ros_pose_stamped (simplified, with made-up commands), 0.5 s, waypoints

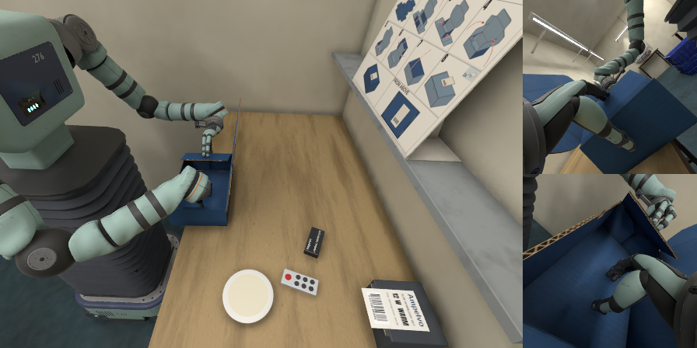R 444 -46 815, 0 0 -100, 5 100 0, 49, tips 12 9 105, 18 70 105, 3 70 105. L 435 106 881, 2 -67 -75, -3 74 -67, 81, tips 12 10 103, 17 -89 104, 4 -89 105. Base. Camera 619 -539 1405, 1 73 -68, 100 2 3
right_pose: {position: {x: 0.4438, y: -0.0458, z: 0.8148}, orientation: {x: 0.027, y: 1.000, z: 0.000, w: 0.002}}
right_gripper: {position: 0.0485}
right_thumb: {thumb_x: 0.0124, thumb_y: 0.0087, thumb_z: 0.1045}
right_index: {index_x: 0.0176, index_y: 0.0698, index_z: 0.1053}
right_middle: {middle_x: 0.0035, middle_y: 0.0698, middle_z: 0.1050}
left_pose: {position: {x: 0.4347, y: 0.1060, z: 0.8808}, orientation: {x: -0.018, y: 0.934, z: -0.357, w: 0.005}}
left_gripper: {position: 0.0806}
left_thumb: {thumb_x: 0.0125, thumb_y: 0.0100, thumb_z: 0.1034}
left_index: {index_x: 0.0174, index_y: -0.0888, index_z: 0.1043}
left_middle: {middle_x: 0.0037, middle_y: -0.0889, middle_z: 0.1051}
base: {forward: 0.0000, left: 0.0000, turn_left: 0.000}

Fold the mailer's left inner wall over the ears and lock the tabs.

right_pose: {position: {x: 0.4440, y: -0.0466, z: 0.8040}, orientation: {x: 0.027, y: 1.000, z: -0.014, w: 0.001}}
right_gripper: {position: 0.0536}
right_thumb: {thumb_x: 0.0134, thumb_y: 0.0089, thumb_z: 0.1045}
right_index: {index_x: 0.0179, index_y: 0.0733, index_z: 0.1064}
right_middle: {middle_x: 0.0032, middle_y: 0.0758, middle_z: 0.1066}
left_pose: {position: {x: 0.4367, y: 0.0991, z: 0.8551}, orientation: {x: -0.018, y: 0.983, z: -0.184, w: 0.002}}
left_gripper: {position: 0.0692}
left_thumb: {thumb_x: 0.0126, thumb_y: -0.0016, thumb_z: 0.1063}
left_index: {index_x: 0.0175, index_y: -0.0814, index_z: 0.1069}
left_middle: {middle_x: 0.0037, middle_y: -0.0838, middle_z: 0.1059}
base: {forward: -0.0001, left: -0.0002, turn_left: 0.000}
